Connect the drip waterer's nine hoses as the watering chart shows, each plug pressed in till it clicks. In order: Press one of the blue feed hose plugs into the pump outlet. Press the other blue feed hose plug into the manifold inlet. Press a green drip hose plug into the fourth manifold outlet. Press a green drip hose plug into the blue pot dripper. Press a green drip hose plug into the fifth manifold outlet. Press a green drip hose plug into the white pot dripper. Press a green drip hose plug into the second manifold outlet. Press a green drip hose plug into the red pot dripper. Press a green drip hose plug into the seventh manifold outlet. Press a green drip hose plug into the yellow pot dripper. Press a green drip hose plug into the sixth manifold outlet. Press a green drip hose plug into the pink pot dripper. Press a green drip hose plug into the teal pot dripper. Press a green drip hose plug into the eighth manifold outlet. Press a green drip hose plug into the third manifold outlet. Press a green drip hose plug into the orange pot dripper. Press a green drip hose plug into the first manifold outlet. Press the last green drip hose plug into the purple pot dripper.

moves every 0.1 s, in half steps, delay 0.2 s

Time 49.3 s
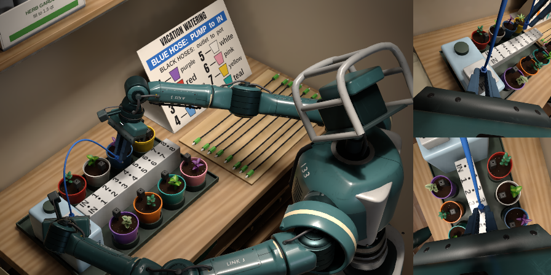C543 R441826574475594476431500572013e528790597 L415831523492565576600501509014e488796452

L499528492502500498500
L499528492504500498500
L499528490504500498500
L499528490504500498500
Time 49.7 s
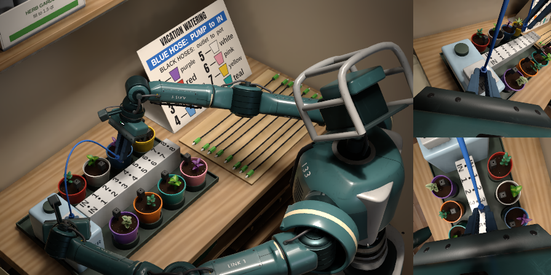C543 R442826574475594476431500572013e528790597 L415831522492560580600501509014e488798451

L499528490502500498500
L499530490502500498500
L499528490502500498500
L499516492494500497500
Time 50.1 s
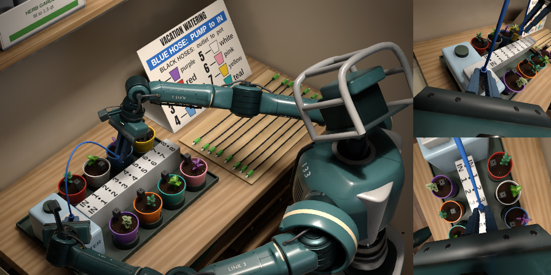C543 R442826574475594476431500572013e528790597 L415831522492554584600501509014e489800449

L500504496486500497500
L500500498
hold
hold
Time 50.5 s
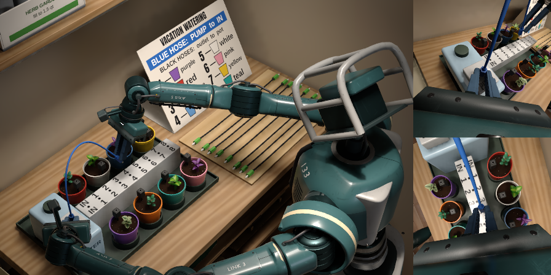C543 R441827574475594476431500572013e528790597 L415831522492557582600500509014e489799450

hold
L501514492
L501526490
L499528490494500499500
L499528492486500497500
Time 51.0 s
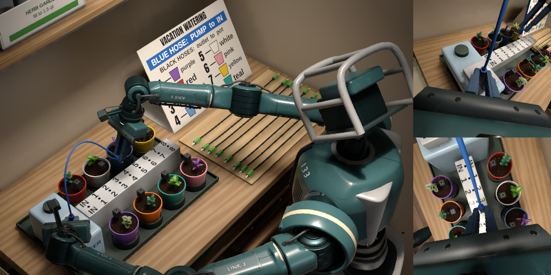C543 R442826574475594476431500572013e529790597 L415831522492555583600501509014e489799449

L499528494482500496500
L501528494482500498500
L501528494482500496500
L500528496480500496500
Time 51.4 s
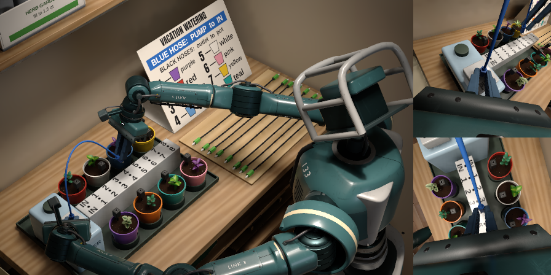C543 R442826574475594476431500572013e529790597 L415831523492561579600501509014e488798451

L500528496480500496500
L500528496482500496500
L500526496482500498500
L500524498484502498500
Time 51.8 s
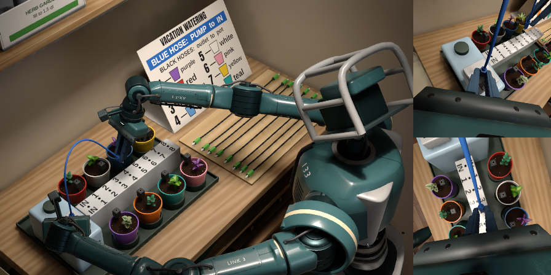C543 R442826574475594476431500572013e528790597 L415831523492567574600501510014e487795453

L500512498494502497500
L500500500506500499500
L500498500506500499500
hold
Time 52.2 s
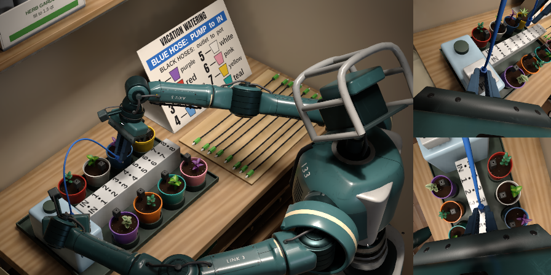C543 R441827574475594476431500572013e528790597 L415831523493568573600501509014e487795453

L500498500500500500500
hold
L500498500502500500500
L500498498510500501500
L498500498516500502500
L498502498
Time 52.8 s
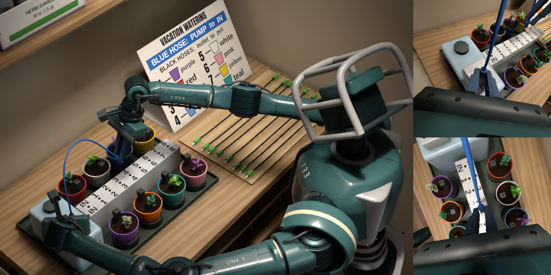C543 R441826574475594476431500572013e528790597 L415831523493567574600500509014e488796452

L500504498
L500506498
L500508498
L500510498500500500500
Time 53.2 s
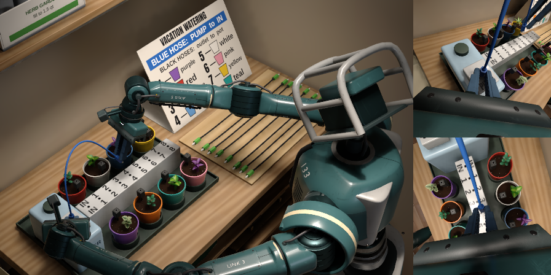C543 R441826574475594476431500572013e529790597 L415831522493562578600500509014e488797451

L498512498
L498514498
L498516498e500496500
L498518496
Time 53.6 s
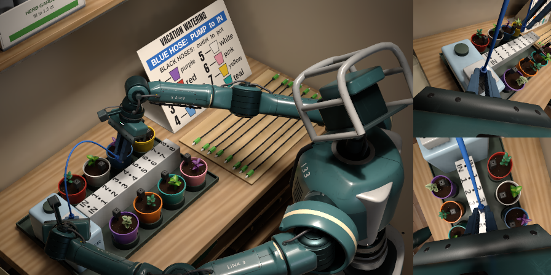C543 R442826574475594476431500572013e529790597 L415831522493561579600501509014e488798451

L498520496
L498522496
L498524496
L498526496
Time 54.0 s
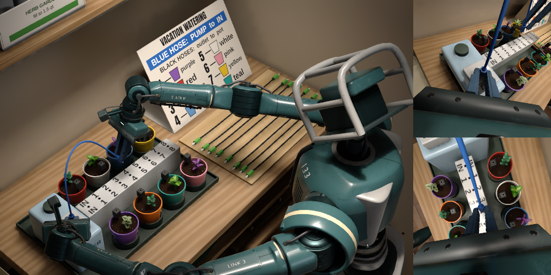C543 R442826574475594476431500572013e528790596 L415831522492560580600501509014e488797451

L499528494
L499530494
L499532494
L499534494
L499536494
L499538494
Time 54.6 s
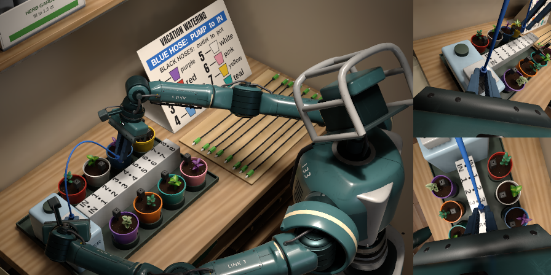C543 R442826574475594476431500572013e528790596 L415831522492559580600501509014e488797450

L499540492
L499542492
L499544492
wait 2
L500530498490500497512
L502516504
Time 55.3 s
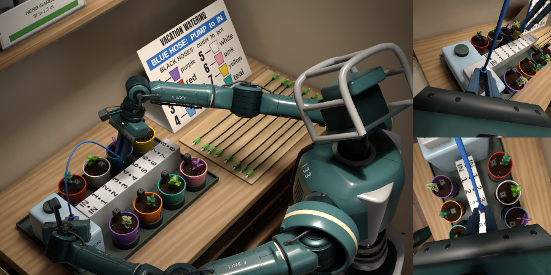C543 R442826574474594476431500572013e528790596 L415831522492558581600501509014e488798450

L502506504
L502500500
L500498498
hold
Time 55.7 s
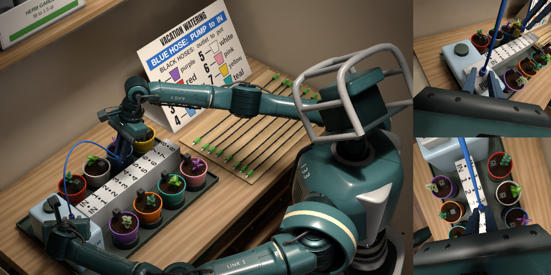C543 R441827574475594476431500572013e528790596 L415831522493561579600500509026e488797451

L500496502494500499500
L500494502488500499500
L500492500486500499500
L500492498486500499500
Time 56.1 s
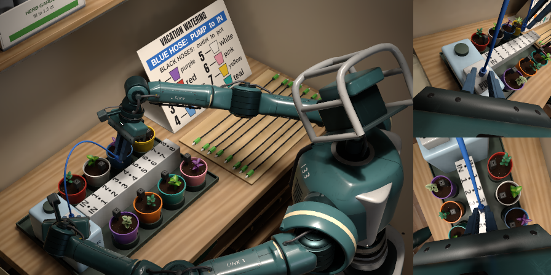C543 R441826574475594476431500572013e528790596 L415830523493565576600500509026e488795452

hold
hold
hold
hold
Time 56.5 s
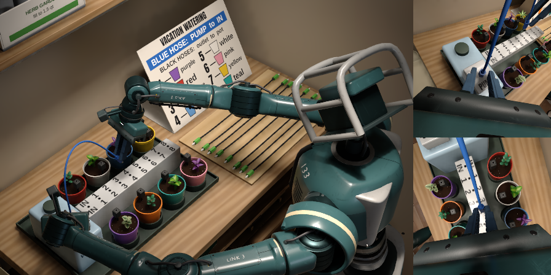C543 R441826574475594476431500572013e528790596 L415829522493569572600500509026e487792453

L500500500500500500474
hold
hold
hold
hold
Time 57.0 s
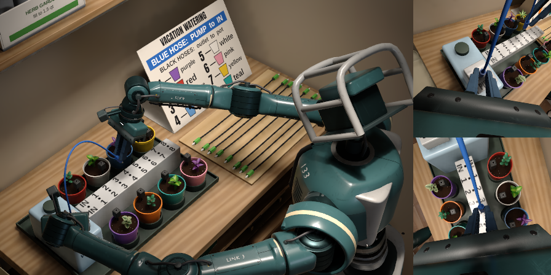C543 R441826574475594476431500572013e528790596 L415829522493569572600500509014e487792453

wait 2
L500504500498500500500
L500508500496500500500
L500516500496500500500
L500522498496500500500
L500528498
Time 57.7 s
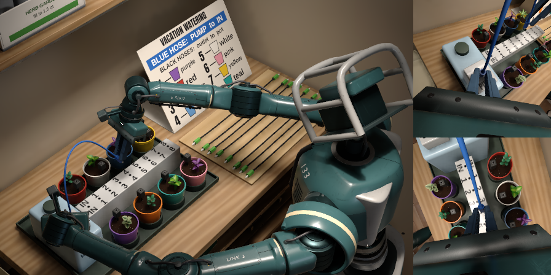C543 R441826574475594476431500572013e528790596 L415829522493570571600500509014e487792454

L500530496
L500532496
L500530498
L500520498
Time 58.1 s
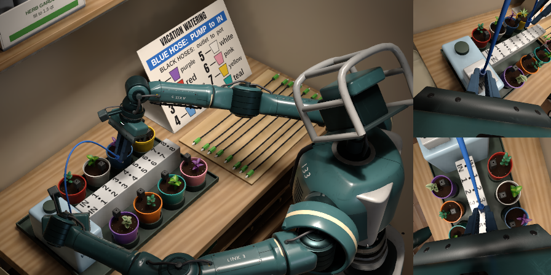C543 R442826574475594476431500572013e528790596 L415830522492569572600501509014e487793453

L500510500496500498500
L500508500
hold
hold
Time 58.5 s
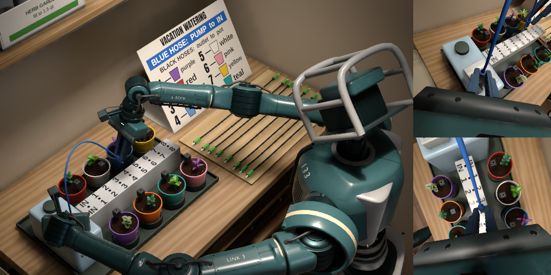C543 R441827574475594476431500572013e528790596 L415830522493570571600501509014e487793453

hold
L500500500500500500500
hold
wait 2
L500500500500500500510
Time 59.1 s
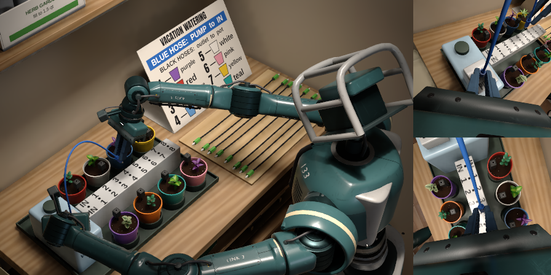C543 R441827574475594476431500572013e528790596 L415830522493570571600501509014e487793453

L500500500500500500508
hold
hold
R498500498500502500500 L500498498
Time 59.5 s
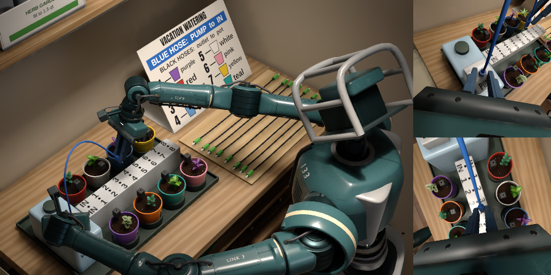C543 R441826574475594476431500572013e528790596 L415830522493570571600501509022e487793453

R496500496498504502500 L501492492
R491500489496508504500 L506478485
R484500482493512507500 L517460476500502498500
R475498471491514511500 L529446473
